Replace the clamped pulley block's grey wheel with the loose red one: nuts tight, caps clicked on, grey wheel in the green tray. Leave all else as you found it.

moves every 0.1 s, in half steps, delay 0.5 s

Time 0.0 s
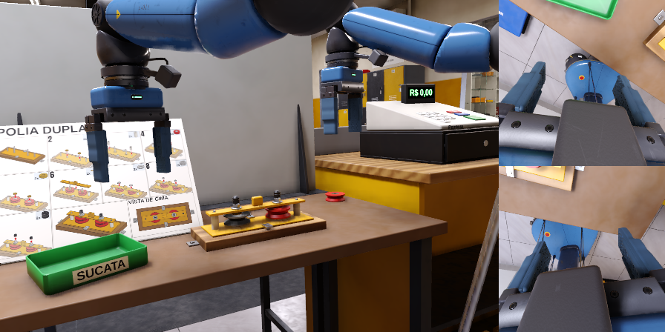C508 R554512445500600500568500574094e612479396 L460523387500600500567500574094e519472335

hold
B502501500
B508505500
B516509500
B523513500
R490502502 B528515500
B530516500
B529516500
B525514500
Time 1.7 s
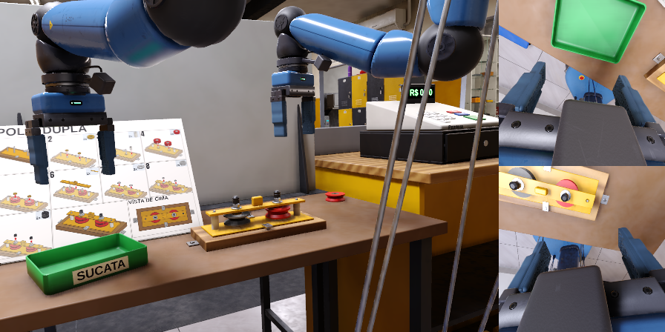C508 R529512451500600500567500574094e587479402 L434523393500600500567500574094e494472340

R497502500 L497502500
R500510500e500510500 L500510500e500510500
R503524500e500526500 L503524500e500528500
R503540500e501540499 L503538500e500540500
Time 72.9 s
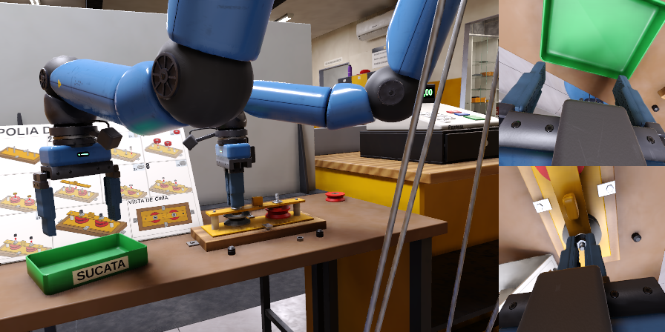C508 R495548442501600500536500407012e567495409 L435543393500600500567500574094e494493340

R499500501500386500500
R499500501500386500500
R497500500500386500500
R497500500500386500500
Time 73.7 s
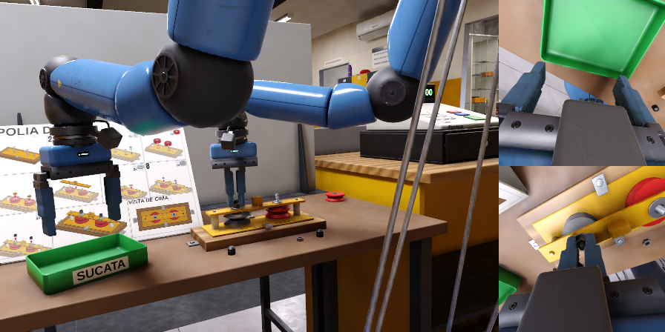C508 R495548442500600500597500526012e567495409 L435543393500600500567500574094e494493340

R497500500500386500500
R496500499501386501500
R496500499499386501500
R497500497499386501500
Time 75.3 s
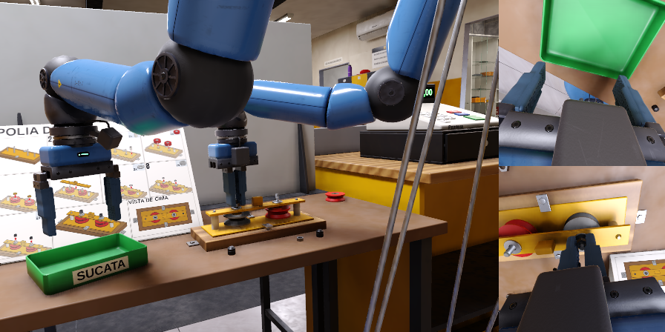C508 R495548442500600500418500443012e567495409 L435543393500600500567500574094e494493340

hold
hold
hold
R500500500500548500500
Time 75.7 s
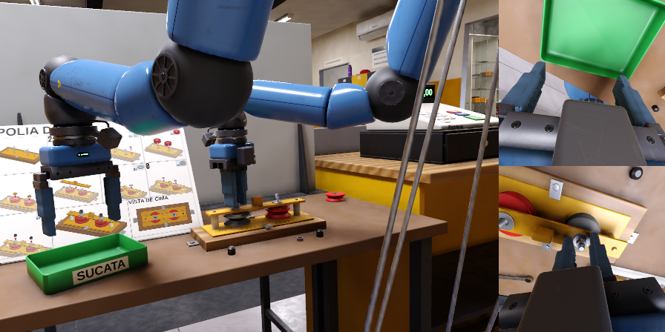C508 R494548442501600500438500422022e567495409 L435543393500600500567500574094e494493340

R500500500500596500500
R500500500500612500500
R500500500500614500500
R500500500500614500500
R500498500500614500500
R501498499500612500500
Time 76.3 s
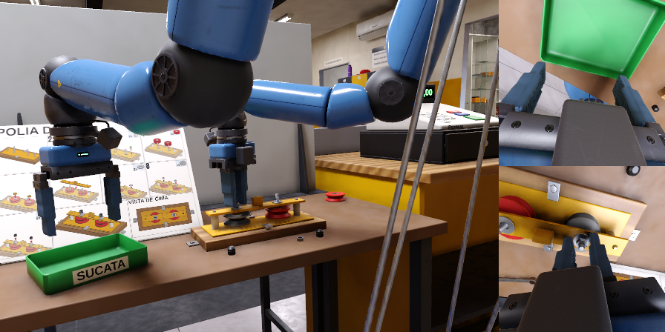C508 R494548442500600500427500432022e567495409 L435543393500600500567500574094e494493340

R501500499500612500500
R500500500500614500500
R500500500500614500500
R500500500500614500500
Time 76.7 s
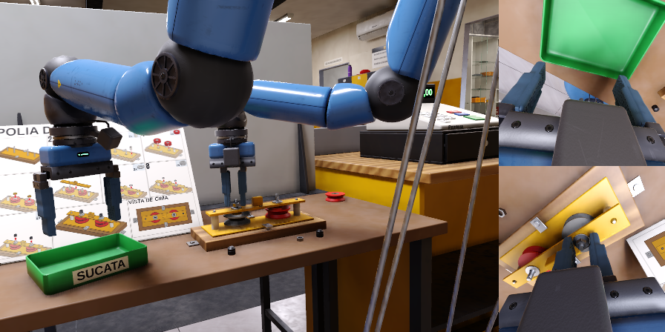C508 R494548442500600500401500512022e567495409 L435543393500600500567500574094e494493340

R500500500500614500500
R500498500500612500500
R500498500500612500500
R500500500500614500500
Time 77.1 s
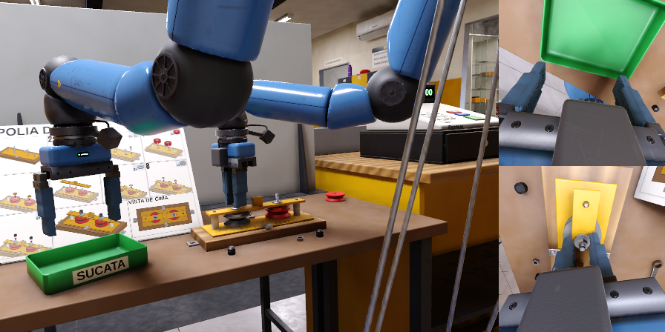C508 R494548442500600500445500584022e567495409 L435543393500600500567500574094e494493340

R500500500500614500500
R500500500500614500500
R501498499500614500500
R501498499500612500500
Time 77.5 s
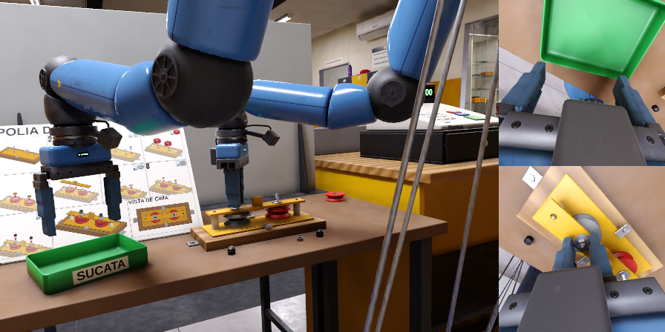C508 R494548442499600500529500596022e567495409 L435543393500600500567500574094e494493340

R500500500500612500500
R500500500500614500500
R500500500500614500500
R500500500500614500500
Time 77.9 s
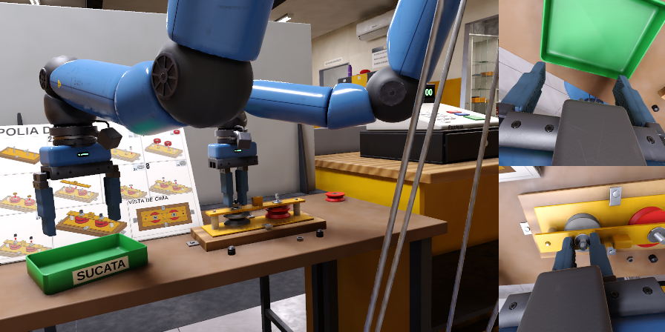C508 R494548442500600501592500539022e567495409 L435543393500600500567500574094e494493340

R500500500500606500478
R500498500500564500500
R500498500501522501500
hold
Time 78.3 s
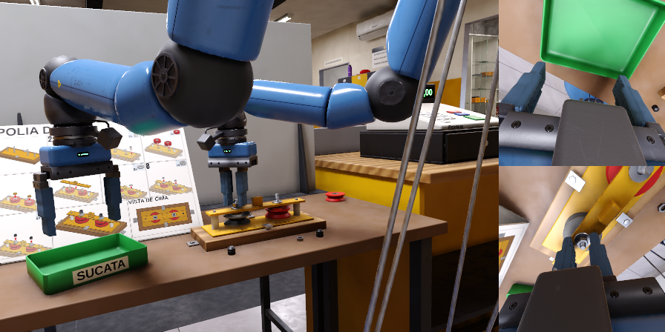C508 R494548442501600500589500455022e567495409 L435543393500600500567500574094e494493340

hold
hold
R500500500500492500500
R500500500500450500500
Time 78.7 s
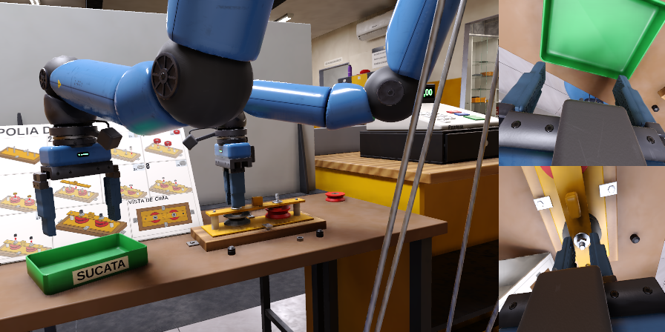C508 R494548442501600500538500408022e567495409 L435543393500600500567500574094e494493340

R501500501500408500500
R501500501500390500500
R501500501500388500500
R499500501500388500500
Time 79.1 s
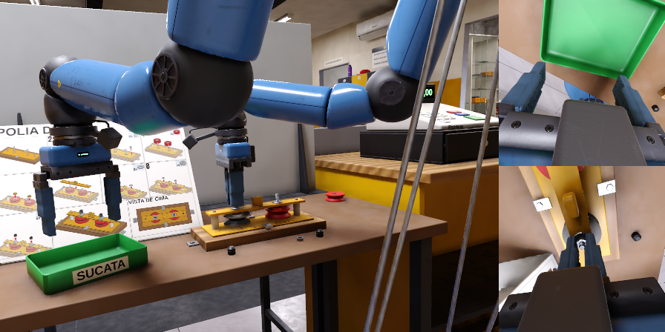C508 R494548442500600500537500407012e567495409 L435543393500600500567500574094e494493340

R499500501500386500500
R499500501500386500500
R499500501500388500500
R497500503500386500500
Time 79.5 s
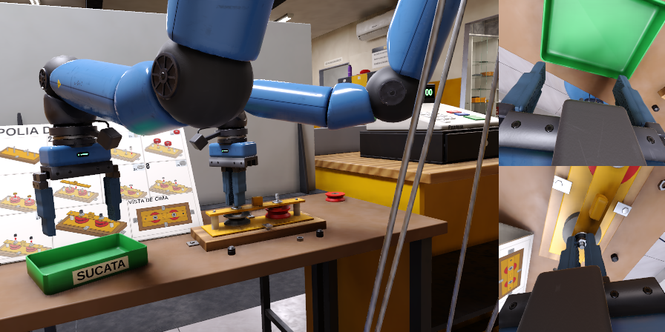C508 R494548441500600500588500452012e567495409 L435543393500600500567500574094e494493340

R496500502500386500500
R496500502501386501500
R496500502500386503500
R494500500499386501500
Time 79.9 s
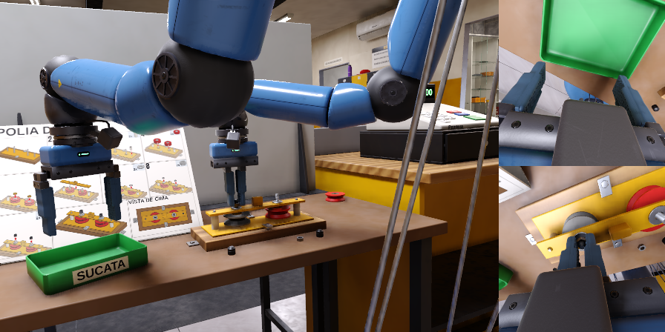C508 R495547441500600500593500536012e567495409 L435543393500600500567500574094e494493340

R496500499500386500500
R496500499501386501500
R496500499499388501500
R496500499499388501500
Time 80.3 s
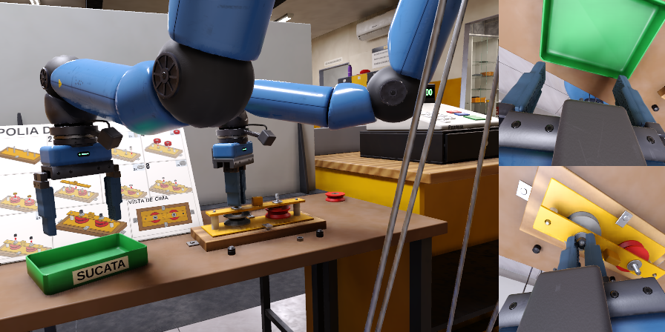C508 R495547442500600500532500595012e567495409 L435543393500600500568500574094e494493340

R497500497499386501500
R497500497499386501500
R497500497499386501500
R498500496499386501500
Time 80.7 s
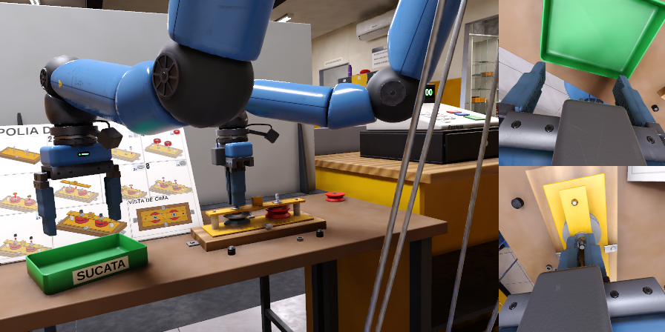C508 R495547442500600500448500586012e567495409 L435543393500600500568500574094e494493340

R498500496500386500500
R498500496500386500500
R498500496499394501510
R500500497499434501500
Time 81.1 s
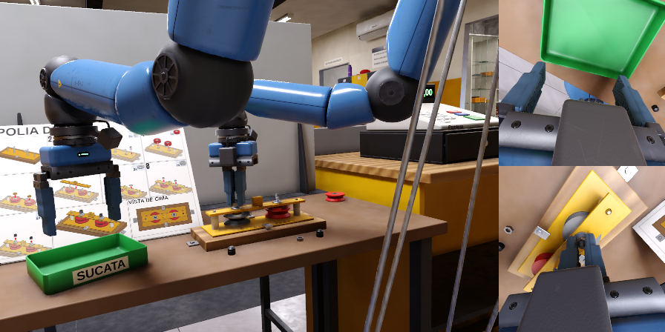C508 R495547442500600500401500516012e567495409 L435543393500600500567500574094e494493340

hold
hold
R500500497500508500500
R500500500500548500500
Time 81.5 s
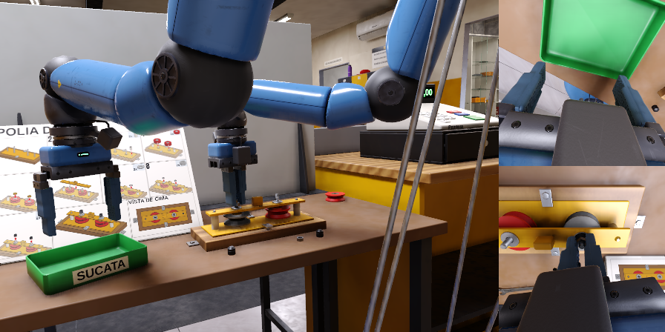C508 R494547442500600500424500435012e567495409 L435543393500600500567500574094e494493340

R500498500500592500500
R500498500500610500500
R500500500500612500500
R500500500500614500500
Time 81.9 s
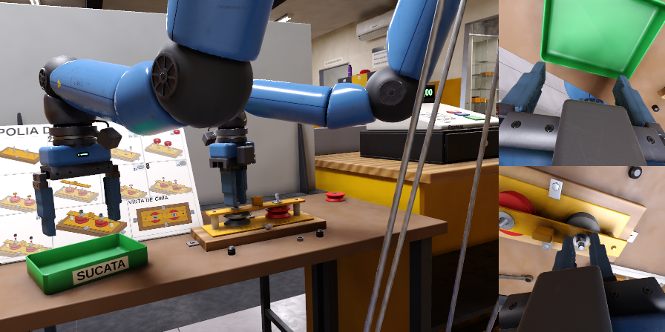C508 R494547442500600500437500422022e567495409 L435543393500600500567500574094e494493340

R501500499500614500500
R501500499500614500500
R500500500500614500500
R500498500500614500500
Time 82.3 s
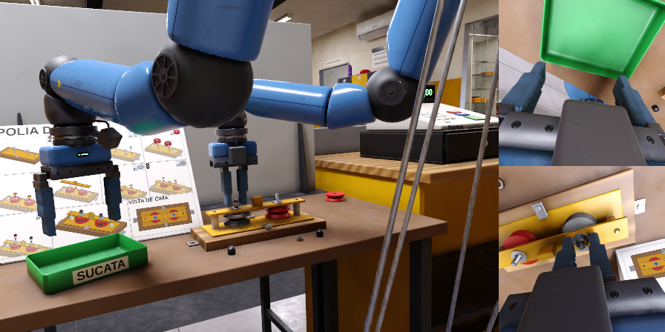C508 R494547442500600500402500479022e567495409 L435543393500600500567500574094e494493340

R500498500500612500500
R500500500500612500500
R500500500500614500500
R500500500500614500500
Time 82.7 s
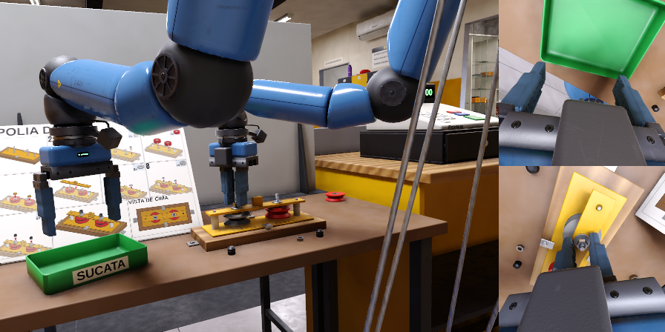C508 R494547442500600500421500562022e567495409 L435543393500600500567500574094e494493340

R500500500500614500500
R500500500500614500500
R500498500500612500500
R500498500500612500500
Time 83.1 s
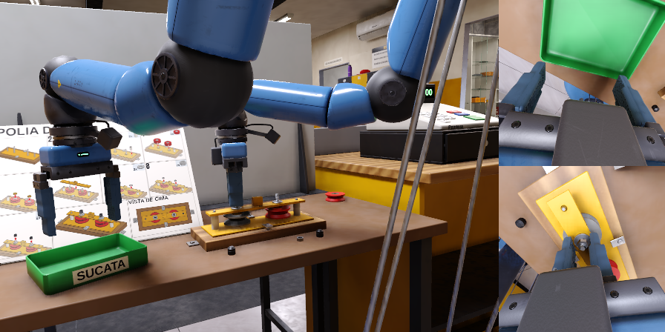C508 R494547442500600500496500600022e567495409 L435543393500600500567500574094e494493340

R500500500500614500500
R501500499500614500500
R501498499501614501500
R500500500501614501500
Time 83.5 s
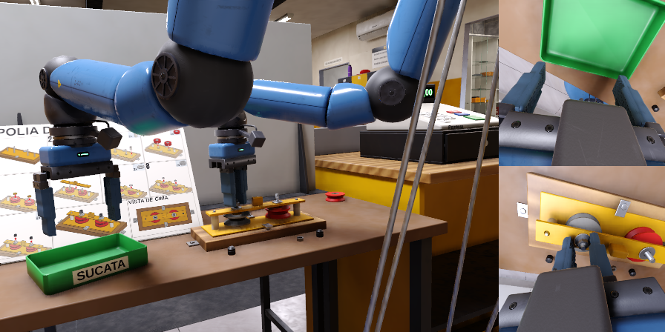C508 R494547442500600500574500567022e567495409 L435543393500600500567500574094e494493340

R501500501500614500500
R501500501500612500500
R500500500500604500478
R500498500500566500500
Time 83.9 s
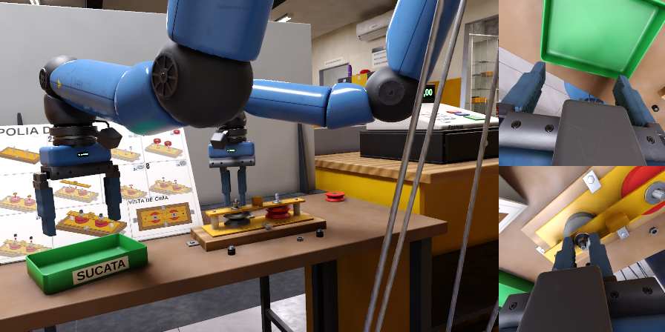C508 R494547442500600500599500486022e567495409 L435543393500600500567500574094e494493340

R500498500
hold
hold
hold
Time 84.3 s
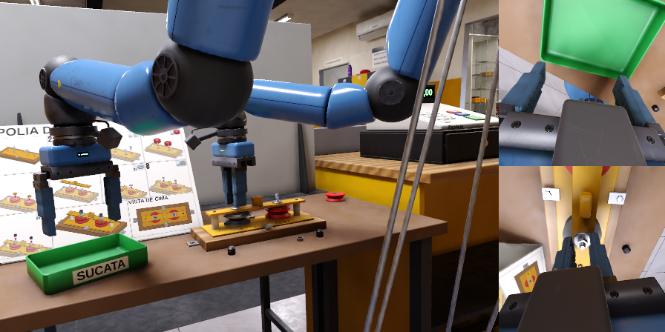C508 R495548442501600500554500416022e567495409 L435543393500600500567500574094e494493340

hold
hold
R500500500500452500500
R500500500500404500500
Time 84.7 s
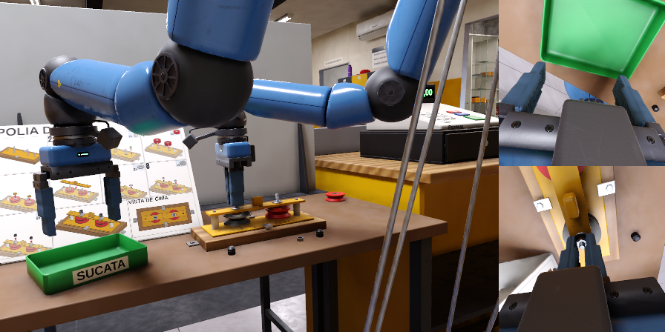C508 R494547442501600500537500407013e567495409 L435543393500600500567500574094e494493340

R500500500500388500500
R500500500499386501500
R500500500499386501500
R499500501500388500500
R499500501500388500500
R499500501500386500500
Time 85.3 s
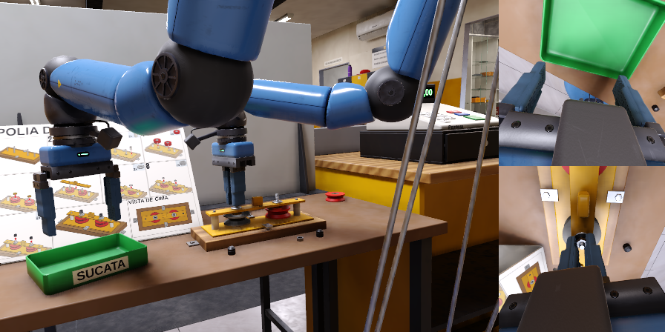C508 R495547442501600500567500426012e567495409 L435543393500600500567500574094e494493340

R497500500500386500500
R497500500500386500500
R497500500499386501500
R497500500499388501500
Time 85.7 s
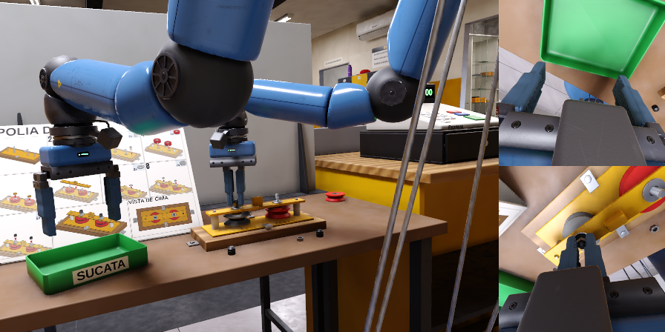C508 R495547442500600500600500504012e567495409 L435543393500600500567500574094e494493340

R497500500501388501500
R497500500501386501500
R496500499499386501500
R496500499499386501500
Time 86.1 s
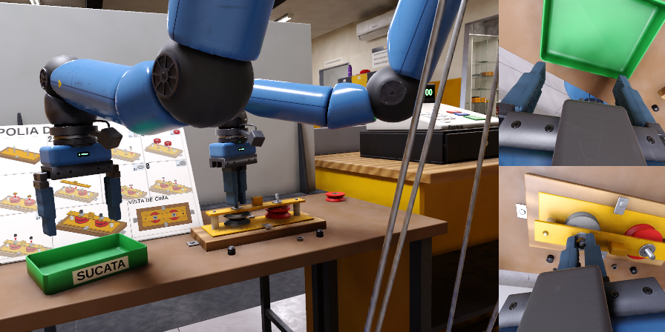C508 R495547442500600500561500579012e567495409 L435543393500600500568500574094e494493340

R497500497500386500500
R497500497500386500500
R497500497499386501500
R497500497499386501500
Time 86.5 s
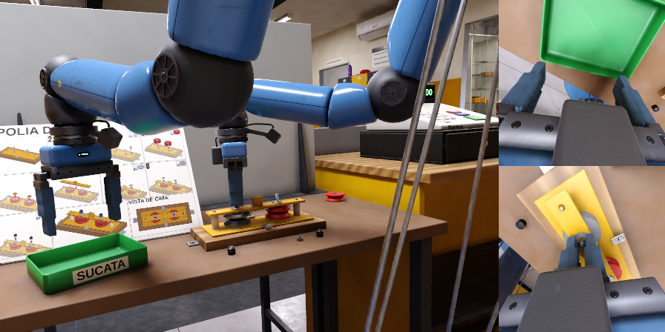C508 R495547442500600500479500598012e567495409 L435543393500600500567500574094e494493340

R497500497499386501500
R497500497500386500500
R500500497500386500500
R500500497499394501510
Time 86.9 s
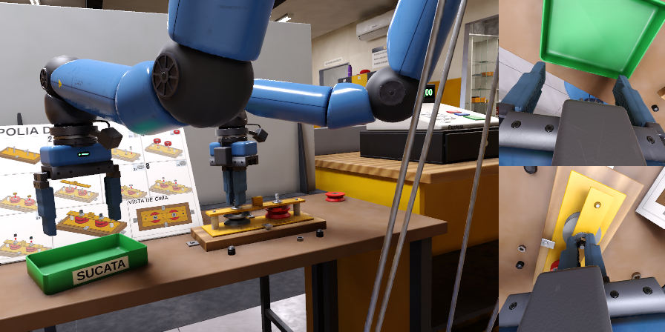C508 R495547442500600500411500546012e567495409 L435543393500600500567500574094e494493340

R500500497499436501500
R500500497500478500500
hold
hold
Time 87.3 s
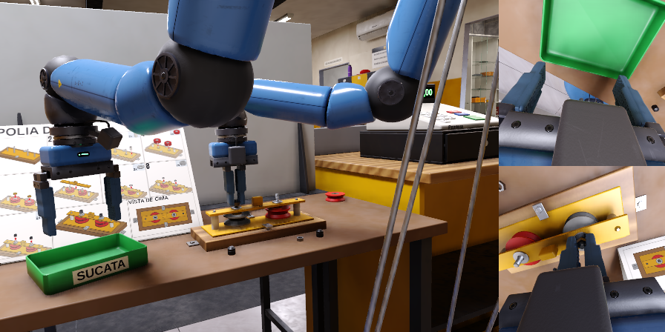C508 R495547442501600500408501462012e567495409 L435543393500600500567500574094e494493340

hold
R500498500500510500500
R500498500500550500500
R500500500500590500500
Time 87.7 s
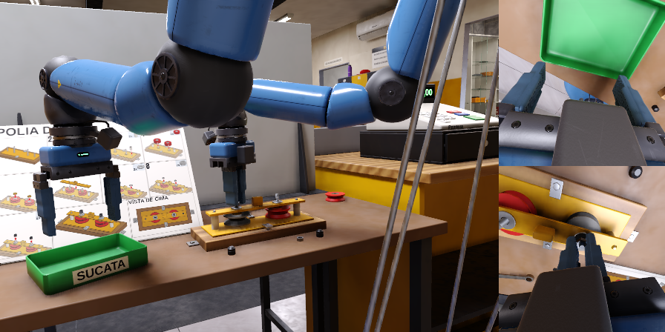C508 R495547442500600500438500421020e567495409 L435543393500600500567500574094e494493340

R500500500500610500500
R500500500500614500500
R500500500500614500500
R500500500500612500500
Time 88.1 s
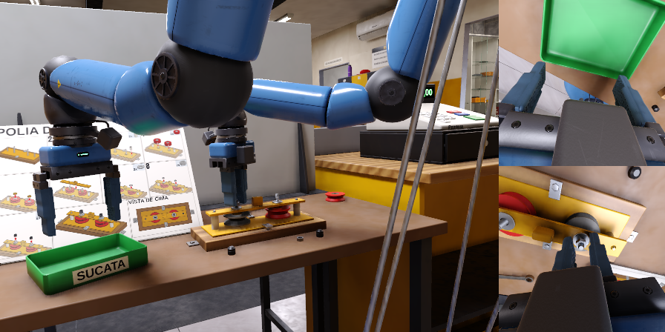C508 R494547442500600500436500423022e567495409 L435543393500600500567500574094e494493340

R500498500500612500500
R500498500500614500500
R500500500500614500500
R501500499500614500500
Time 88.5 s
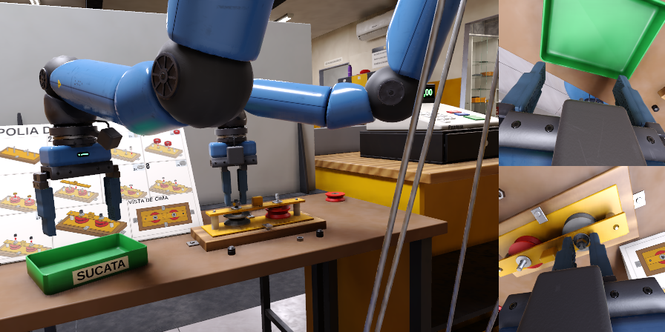C508 R494547442500600500400500490022e567495409 L435543393500600500567500574094e494493340

R501500499500614500500
R500500500500612500500
R500500500500612500500
R500498500500614500500
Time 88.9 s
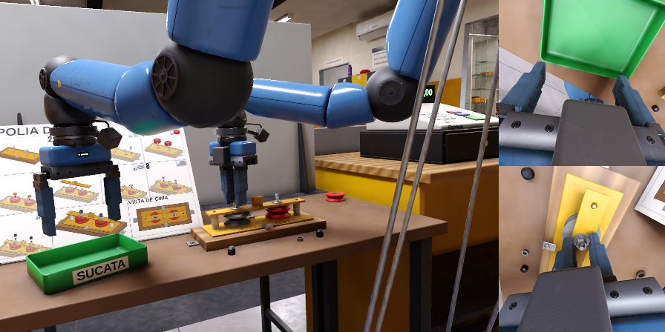C508 R494547442500600500428500570022e567495409 L435543393500600500567500574094e494493340

R500498500500614500500
R500500500500614500500
R500500500500614500500
R500500500500612500500
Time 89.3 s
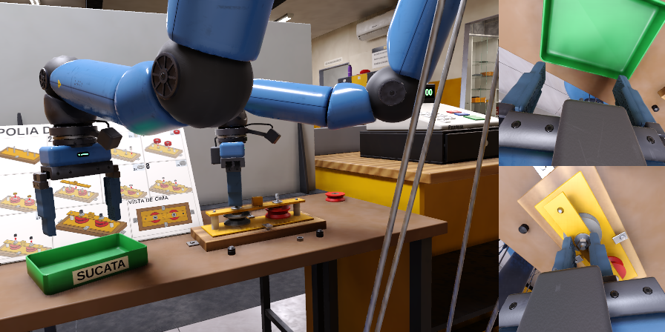C508 R494547442500600500507500600022e567495409 L435543393500600500567500574094e494493340

R500500500500612500500
R500498500500614500500
R501498499500614500500
R501500499500614500500
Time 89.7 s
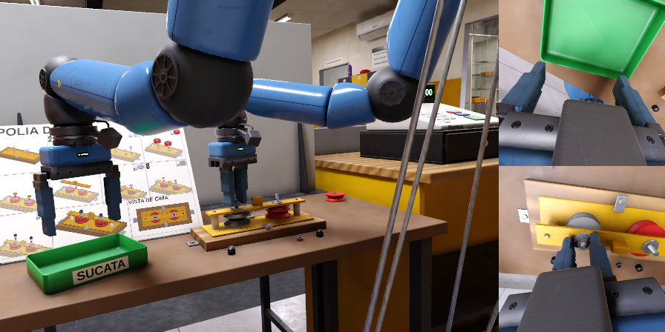C508 R494547442500600500581500558022e567495409 L435543393500600500567500574094e494493340

R501500501500614500500
R501500501500604500478
R500500500500564500500
R500500500500522500500
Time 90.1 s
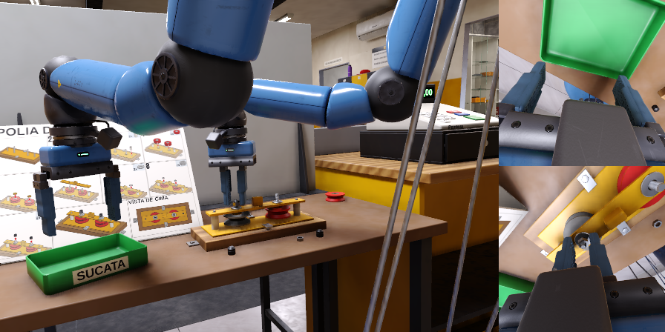C508 R494547442500600500597500475022e567495409 L435543393500600500567500574094e494493340

hold
R500498500
hold
R500498500500492500500
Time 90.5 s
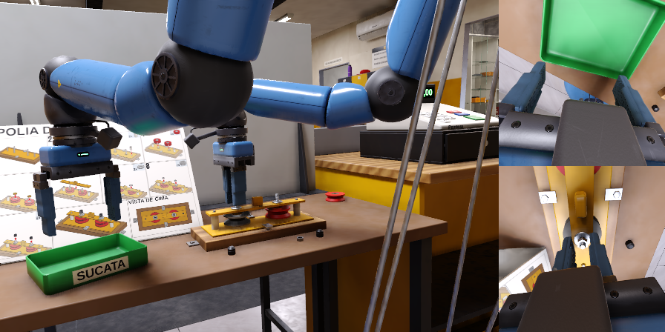C508 R494547442500600500546500411022e567495409 L435543393500600500567500574094e494493340

R500498500501452501500
R500498500501408501500
R500498500500388500500
R500498500500386500500
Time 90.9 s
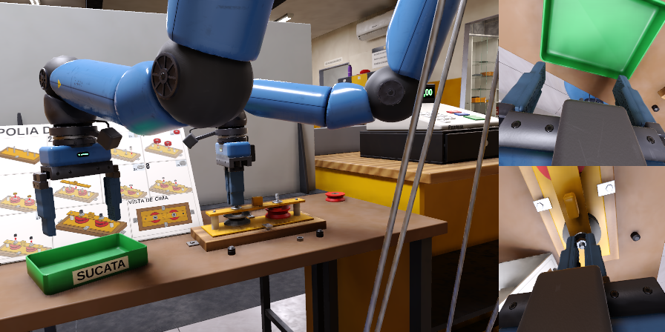C508 R494547442500600500537500407012e567495409 L435543393500600500567500574094e494493340

R500498500500386500500
R499498501500384500500
R499498501500384500500
R499498501500386500500
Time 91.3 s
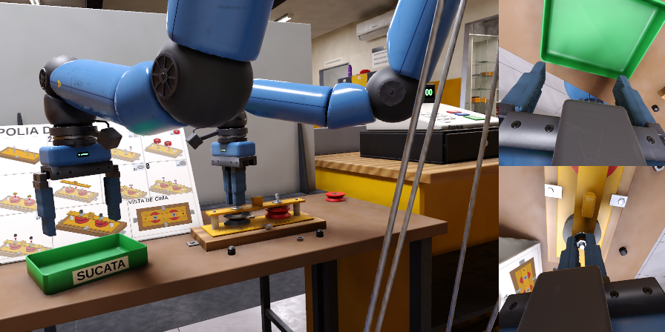C508 R495547442500600500575500434012e567495409 L435543393500600500567500574094e494493340

R497498500500386500500
R497498500500386500500
R497498500500386500500
R497498500500386500500
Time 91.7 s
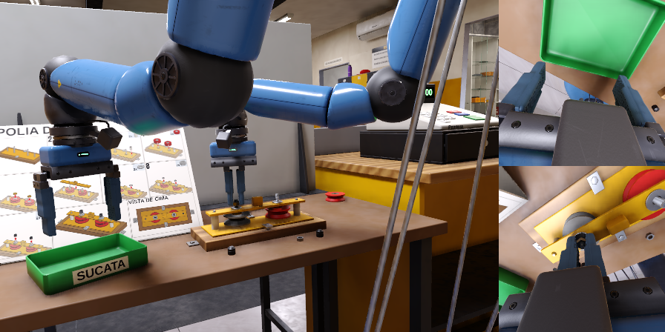C508 R495547442500600500599500517012e567495409 L435543393500600500567500574094e494493340

R497498500499384501500
R497498500499384501500
R496498499500386503500
R496498499500386503500
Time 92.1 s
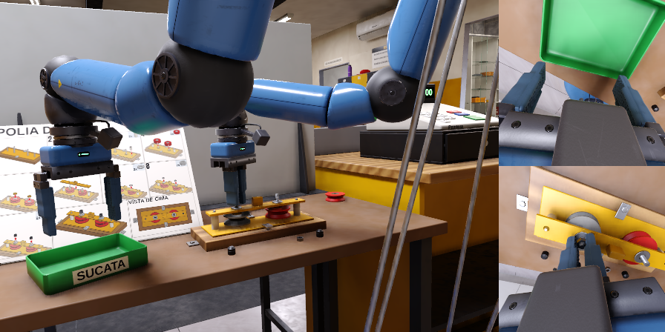C508 R495547442500600500550500586012e567495409 L435543393500600500568500574094e494493340

R497494497500384500500
R497492497500392500500
R497492497499434501500
R499494499499478501500
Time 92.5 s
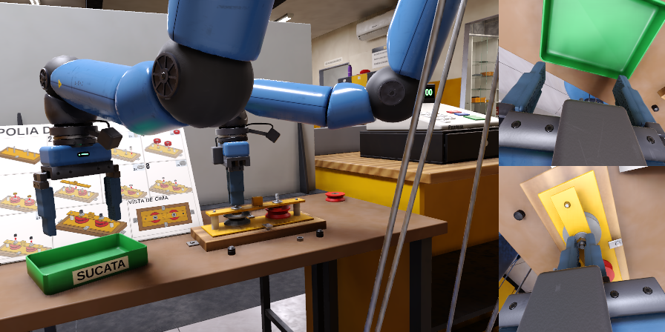C508 R495547442500600500465500594012e567495409 L435543393500600500567500574094e494493340

hold
hold
R500496497
R500490497
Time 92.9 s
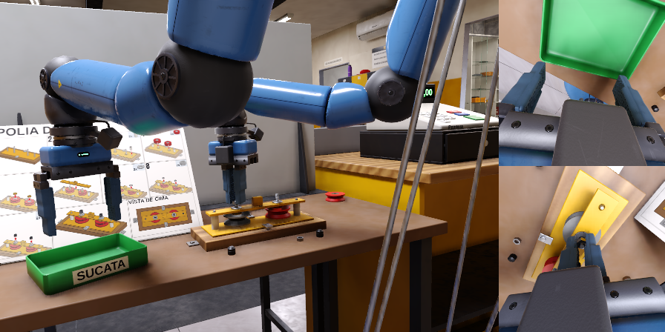C508 R495546442500600500408500539012e567495409 L435543393500600500567500574094e494493340

R499480499
R500474494500504500500
R510478477500524500500
R520492456500550500500
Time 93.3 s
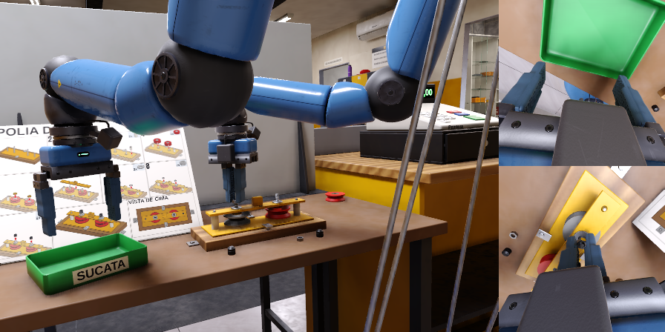C508 R495546442500600499407500536012e567495409 L435543393500600500567500574094e494493340

R531520436500572500500
R534548426500588500500
R532568432500594500500
R524574446500592500500
